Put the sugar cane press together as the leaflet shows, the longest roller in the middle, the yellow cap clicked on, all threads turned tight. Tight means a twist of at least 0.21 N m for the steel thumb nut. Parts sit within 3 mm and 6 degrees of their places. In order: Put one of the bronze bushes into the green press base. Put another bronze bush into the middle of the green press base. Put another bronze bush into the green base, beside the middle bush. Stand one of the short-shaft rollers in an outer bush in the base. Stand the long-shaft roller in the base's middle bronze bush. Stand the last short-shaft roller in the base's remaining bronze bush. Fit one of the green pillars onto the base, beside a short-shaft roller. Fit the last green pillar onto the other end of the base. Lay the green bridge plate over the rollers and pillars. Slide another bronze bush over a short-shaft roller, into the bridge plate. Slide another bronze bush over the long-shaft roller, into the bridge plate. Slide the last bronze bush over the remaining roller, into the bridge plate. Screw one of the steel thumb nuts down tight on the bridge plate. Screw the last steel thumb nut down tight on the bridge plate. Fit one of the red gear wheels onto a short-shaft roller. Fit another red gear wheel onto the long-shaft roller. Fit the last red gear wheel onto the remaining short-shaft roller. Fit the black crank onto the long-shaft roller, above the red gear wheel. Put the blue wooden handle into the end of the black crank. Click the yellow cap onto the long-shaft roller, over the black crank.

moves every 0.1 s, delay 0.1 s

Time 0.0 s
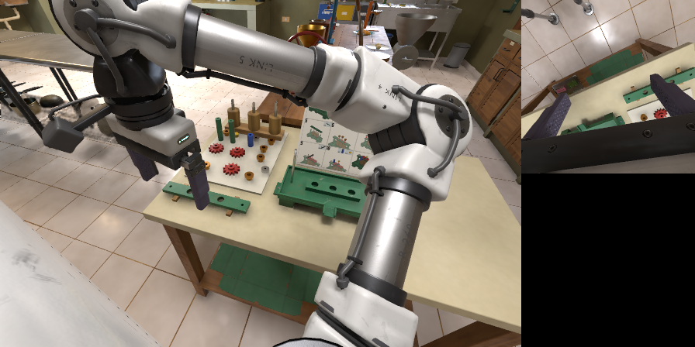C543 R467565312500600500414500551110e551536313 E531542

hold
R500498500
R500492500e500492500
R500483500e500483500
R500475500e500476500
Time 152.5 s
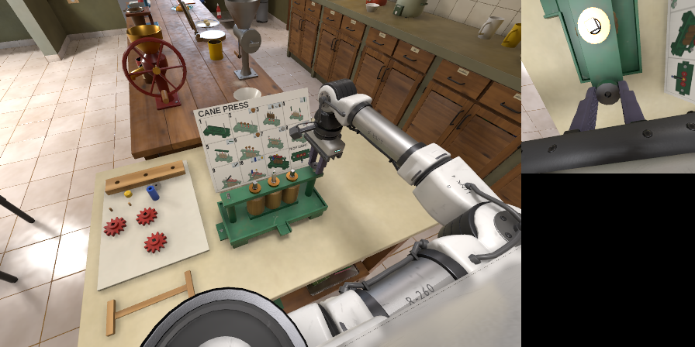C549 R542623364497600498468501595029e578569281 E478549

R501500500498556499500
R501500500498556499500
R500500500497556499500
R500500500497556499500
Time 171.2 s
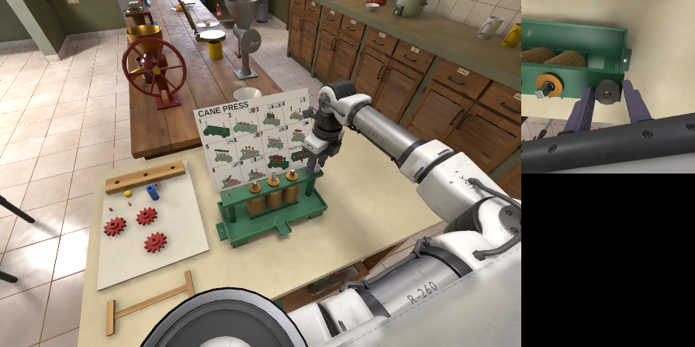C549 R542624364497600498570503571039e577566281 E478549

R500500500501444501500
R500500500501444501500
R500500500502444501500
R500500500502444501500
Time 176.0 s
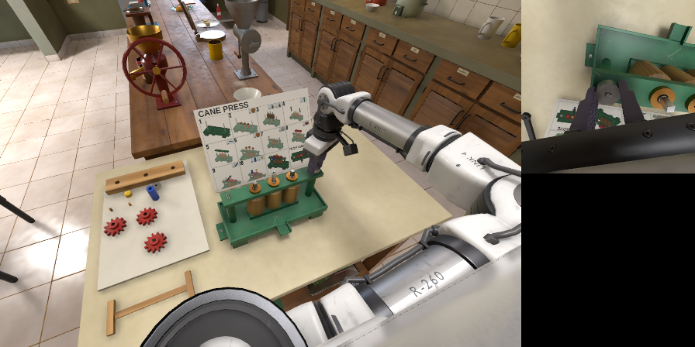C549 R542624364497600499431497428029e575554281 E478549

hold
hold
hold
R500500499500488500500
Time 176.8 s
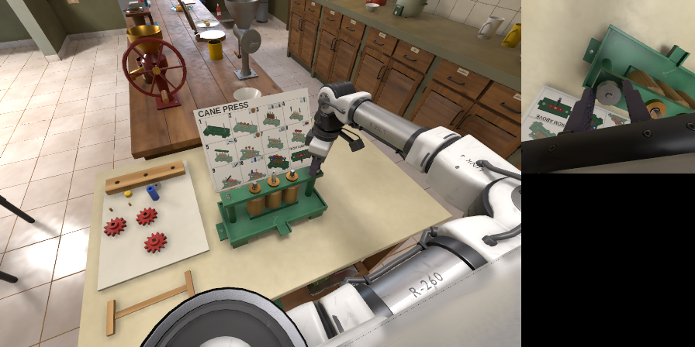C549 R542624364497600498463497407039e576556281 E478549

R500500500502445501500
R500500500501444500500
R500500500501444500500
R500500500502444501500
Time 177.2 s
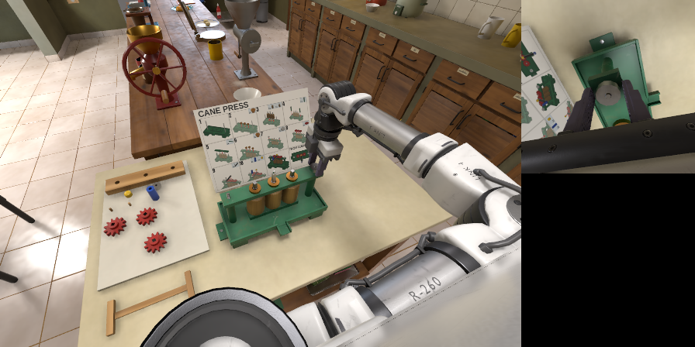C549 R542624364498600498539499408039e577561281 E478549

R500500500502445501500
R500500500501444501500
R500500500501444501500
R500500500501444501500
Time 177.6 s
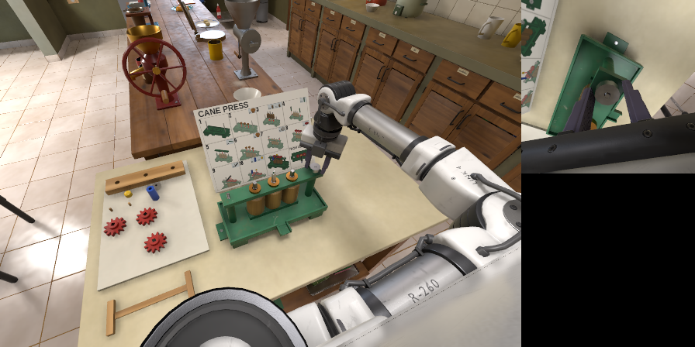C549 R542624364498600498593501463039e577563281 E478549

R500500500502444501500
R500500500502444501500
R500500500502445501500
R500500500501445501500
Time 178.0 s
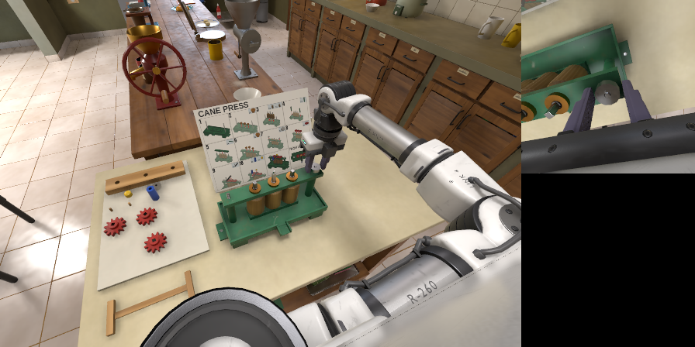C549 R542624364497600498592503540039e577566281 E478549

R500500500501444501500
R500500500501444501500
R500500500502444501500
R500500500502444501500
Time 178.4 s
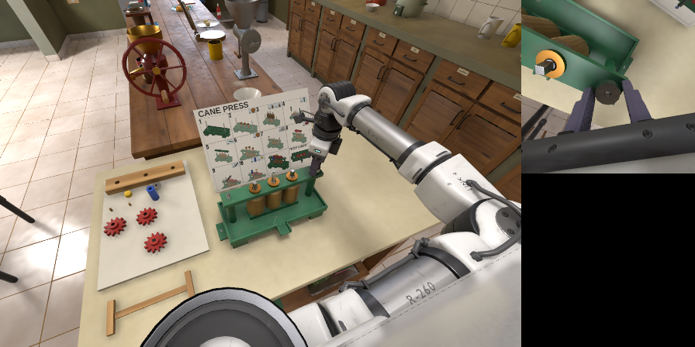C549 R542624364497600498537503593039e577567281 E478549

R500500500502444501500
R500500500501444501500
R500500500501444501500
R500500500501456500500
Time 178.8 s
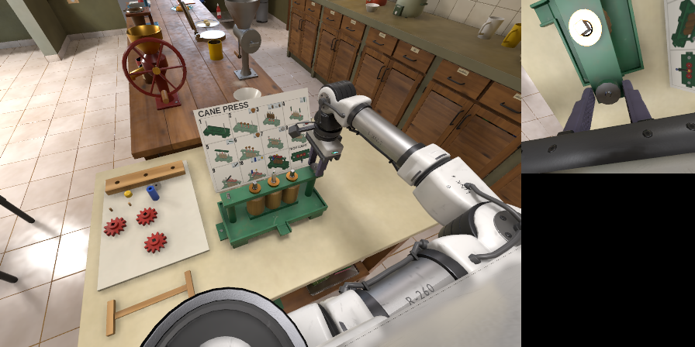C549 R542624364497600498460501592039e577569281 E478549

R500500500501477500500
hold
hold
hold
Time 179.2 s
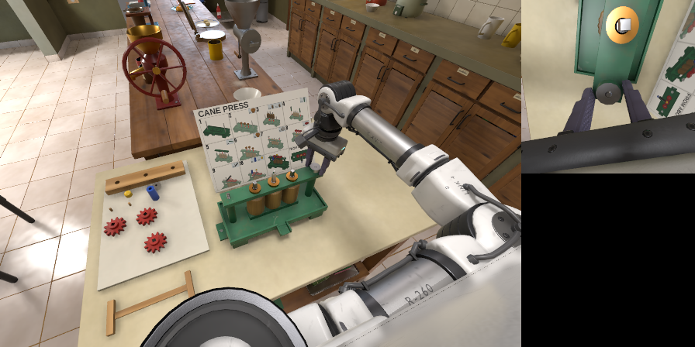C549 R542624364497600498428499569039e577570281 E478549

R500500500500500500485
hold
hold
hold
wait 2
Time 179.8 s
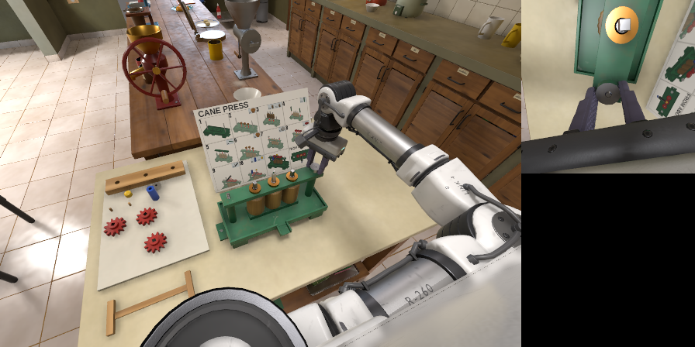C549 R542624364497600498428499569029e577570281 E478549

R501500499499513500500
R501500499499535499494e500501500
R501500499498552499500
R500500500498558499500
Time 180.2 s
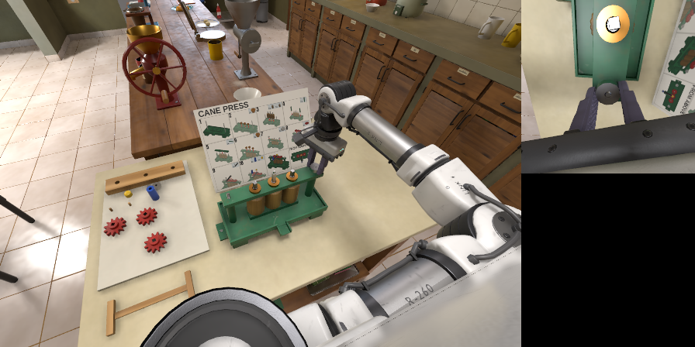C549 R542624364497600498443500582029e578570281 E478549

R500500500498559499500
R500500500498559499500
R501500500497559499500
R501500500497558499500
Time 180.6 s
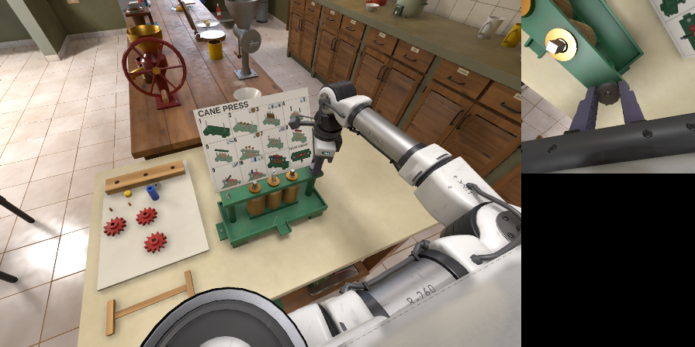C549 R542624364497600499522501598029e578568280 E478549

R500500500497558499500e499497502
R500500500497559499500
R500500500498559499500
R501500500498559500500
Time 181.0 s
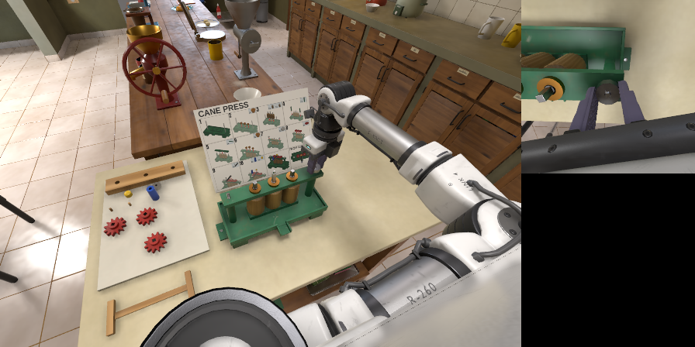C549 R542624364498600498586503550029e577567281 E478549

R501500500498559500500
R501500500498559499500
R501500500498559499500
R501500500498559499500e499496501
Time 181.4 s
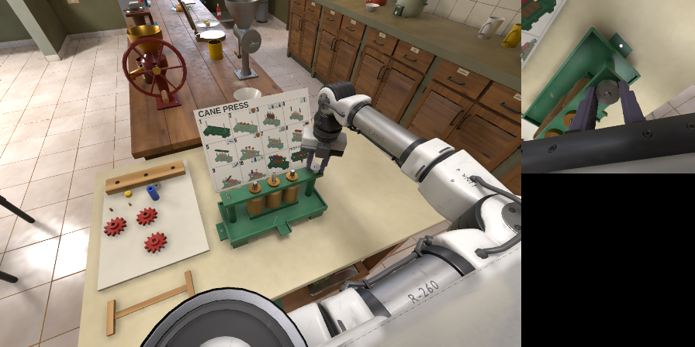C549 R542624363497600498596502471029e577564281 E478549

R501500500498551499500
R501500500498537499500
R500500500500497500500
R500500500501485500504
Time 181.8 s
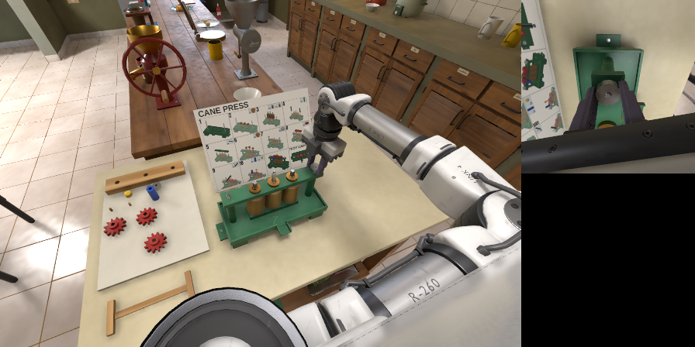C549 R542624364497600498556500417030e577562281 E478549

hold
R500500500500499500504
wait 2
R500500500500501500500
R500500500500504500500
R500500500500505500500
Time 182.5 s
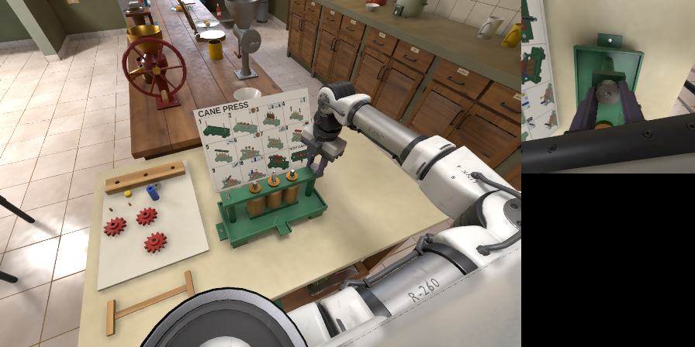C549 R542624364497600498565500424029e577562281 E478549

hold
hold
R500500500500501500515
hold
hold
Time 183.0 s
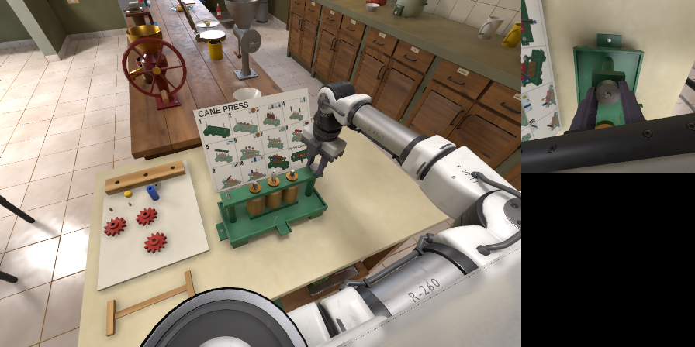C549 R542624364497600498563500422029e577562281 E478549

hold
R500499500
R499490500
R497479500500499500500
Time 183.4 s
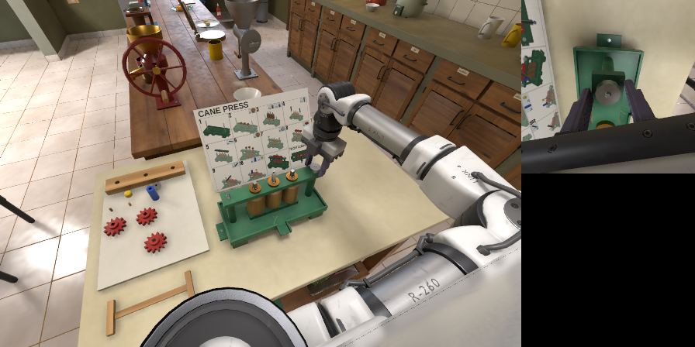C549 R542624364497600498563500422044e577562281 E478549

R482475502500495500500
R463477504500492501500
R449484505500490500500
R444491505500489500500
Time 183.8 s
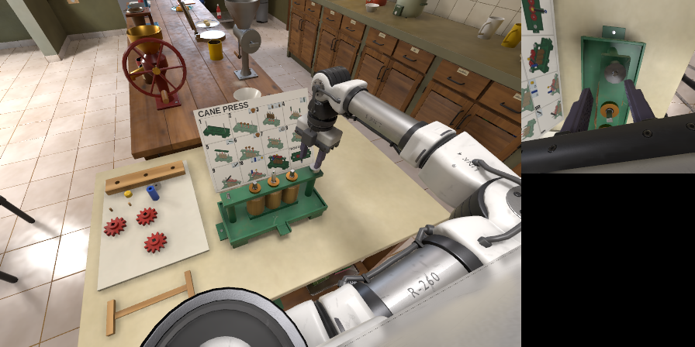C549 R535615364497600498567501426044e575558284 E478549

R443496505501489500500
R443498505501489501500
R442499505500489501500
R442499505500489501500e475503534
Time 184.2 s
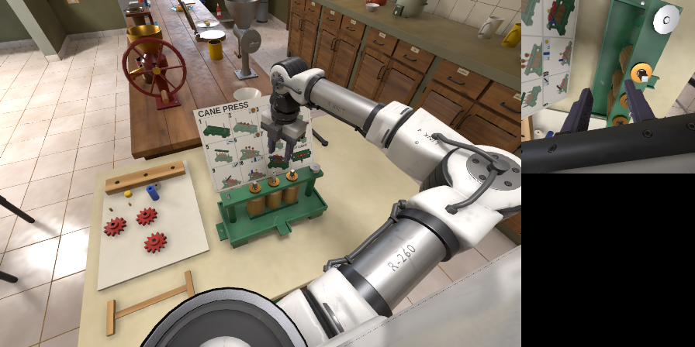C549 R512613367497600499578501437044e568555295 E478549

R442499505500490500500
R443499505500490500500
R443498505501489500500
R442499505501489501500
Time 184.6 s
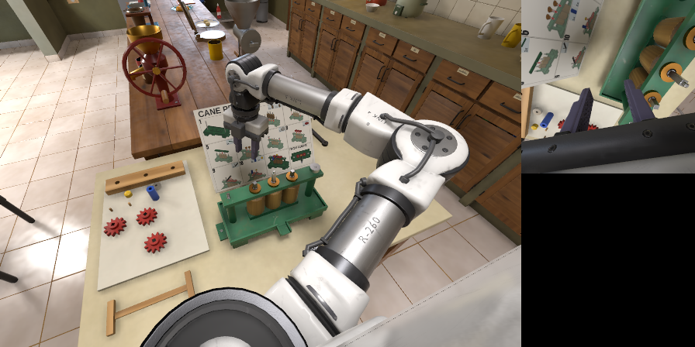C549 R489612369498600498586501449044e556555309 E478549

R442500505501489501500
R443503505500489501500
R443507505500489500500
R443510505501489500500
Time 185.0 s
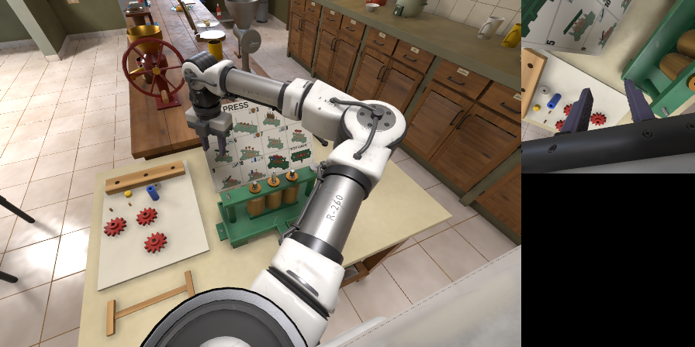C549 R465613371497600498593502463044e541555321 E478549

R444514505501490501500
R446518505501490501500
R447521505500489501500
R448524504501489500500
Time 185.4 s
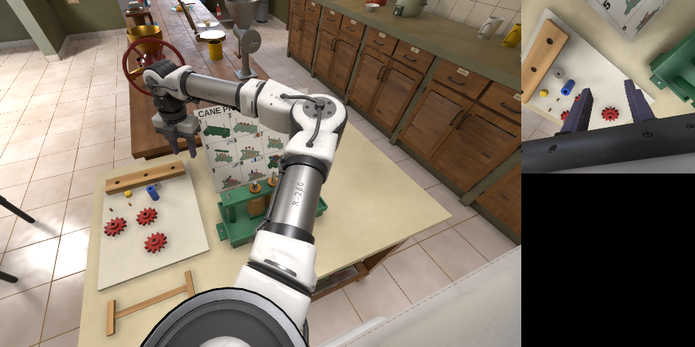C549 R442618373497600498597502478044e523559330 E478549

R449526504501489501500
R450529504501489501500
R453532505501489501500
R456537504501490500500
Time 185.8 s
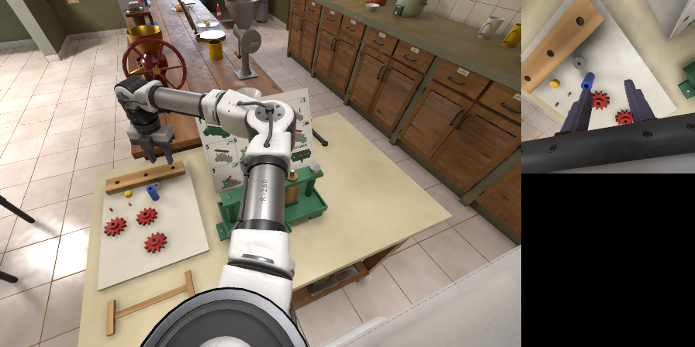C549 R421629375497600498600503494044e504565335 E478549

R464542503501490501500
R473545502501490501500
R484540502501492501500
R491532501500494500500
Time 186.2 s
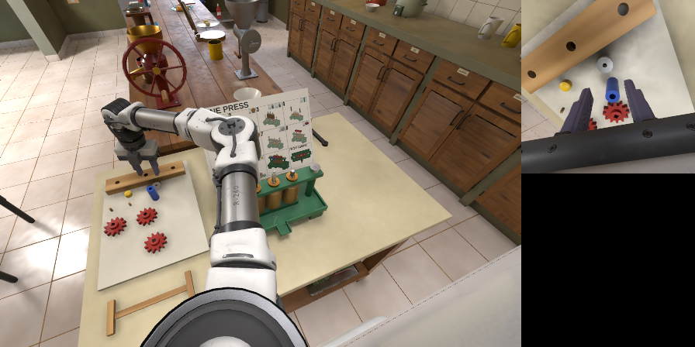C549 R406645376497600498600503508044e488575336 E478549

R497519500
hold
hold
hold
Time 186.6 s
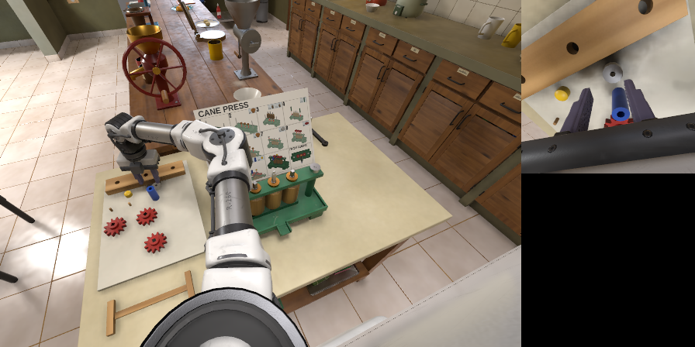C549 R404654376497600498599503514044e484579336 E478549

R502507503
R503514506
R504520506500499500500
R503519505
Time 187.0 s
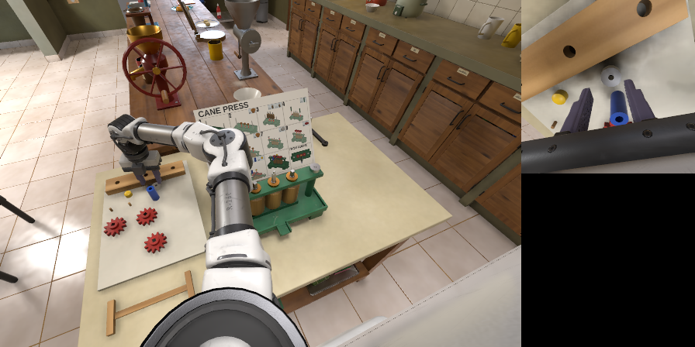C549 R405657377497600498599503514044e484581336 E478549

R501517503
R500513502
R500507500
R500503499
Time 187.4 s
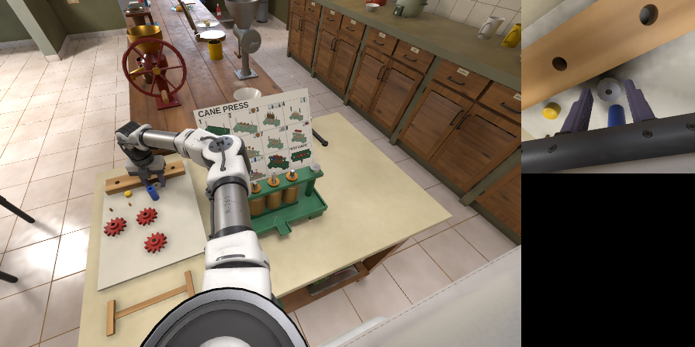C549 R405664378497600498599503515044e483585335 E478549

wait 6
R500500500500500500460
R500500500500500500460
R500500500500500500460
hold
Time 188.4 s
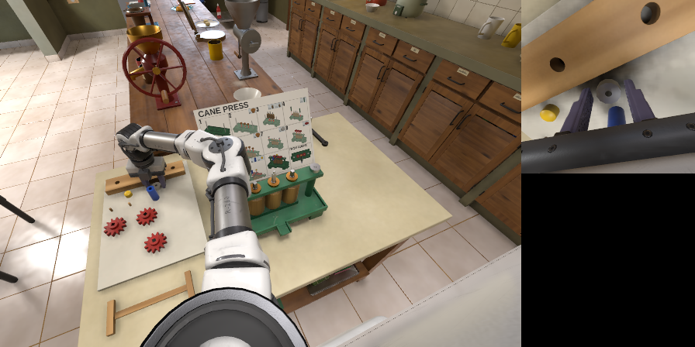C549 R405665378497600498599503515044e483585335 E478549

hold
R500500500500500500467
hold
hold
R500494500
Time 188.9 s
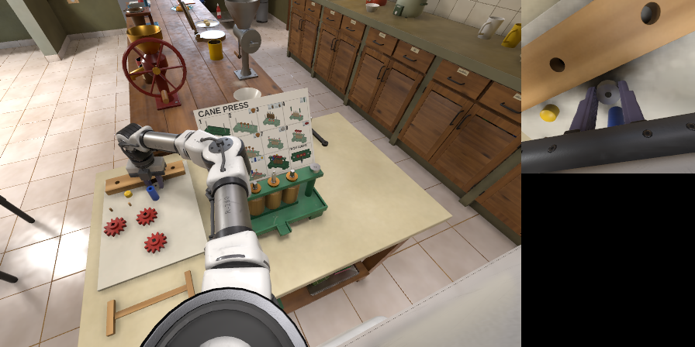C549 R405665378497600498599503515029e483585335 E478549

R501484499500498500500
R504470498501496500500
R509458496501493500500
R516453492500491500500e525479503
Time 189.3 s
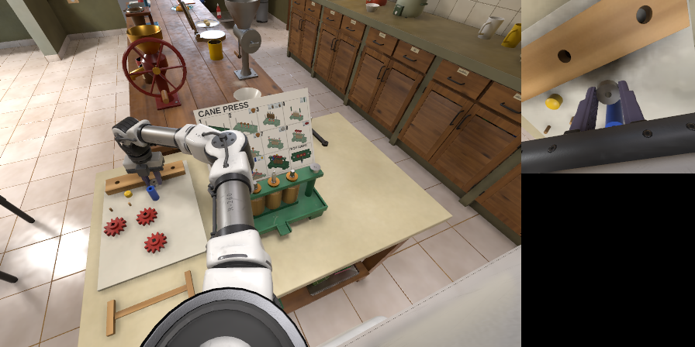C549 R406657378497600499598503518029e485581336 E478549

R523454488500489500500
R530459484500489499500
R535462481500490499500
R539467479500490499500
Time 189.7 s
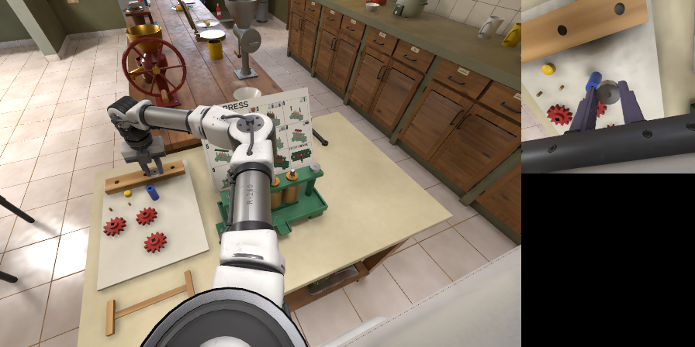C549 R416638372498600499595502533029e497572336 E478549

R541471479499489499500
R543473478499489499500
R544476477500490499500
R545478476500490499500
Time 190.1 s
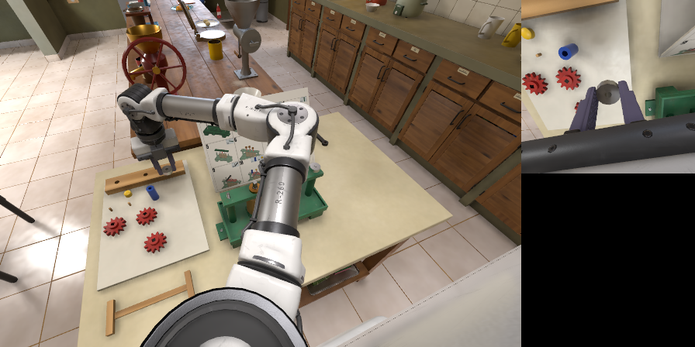C549 R433626364498600499589502546029e516564333 E478549

R546481476500489499500
R546485475499489500500
R547488475500490500500
R549491475500490499500
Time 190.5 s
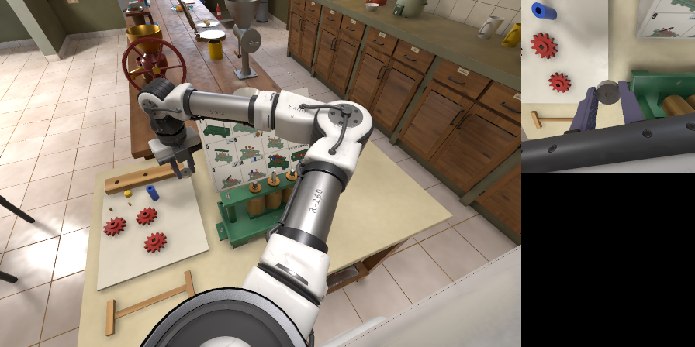C549 R451619354499600500581501559029e534559325 E478549

R549494475500489499500
R548497475499489499500
R546498476499490500500
R539501479500492500500
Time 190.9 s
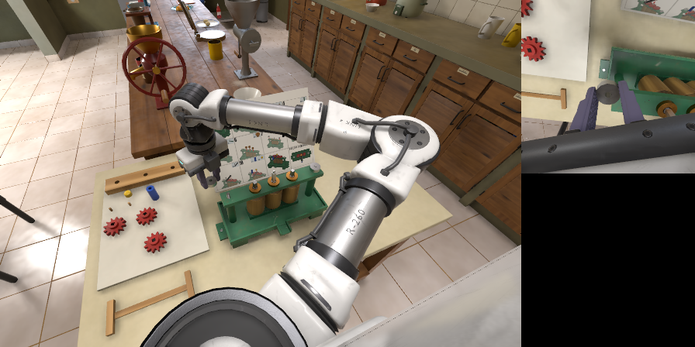C549 R470616344499600500571500570029e553557313 E478549

R527506485500494500500
R515507492
hold
R501501500
